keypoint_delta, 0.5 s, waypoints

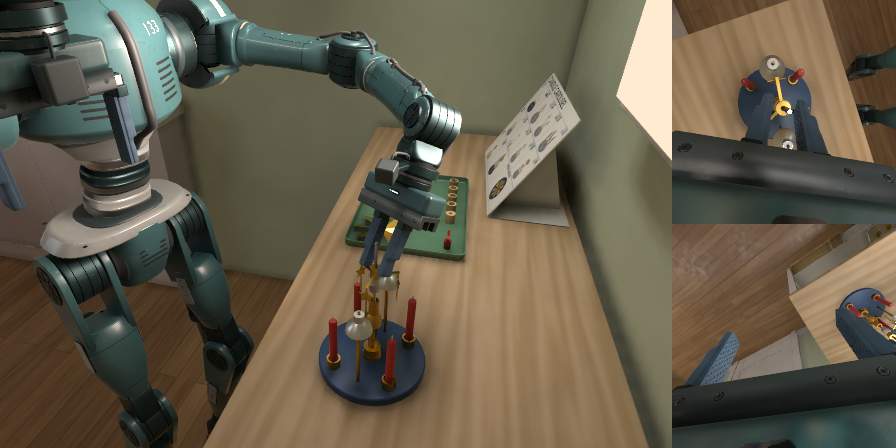R -265 194 415, 0 100 0, 56 0 83, 110. L 53 394 523, -35 89 -31, -67 0 74, 25. Base. Camera 598, -1 53 85, 100 1 0

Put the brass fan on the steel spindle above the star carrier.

R500500500 L500465505497500503503500497 B500500500
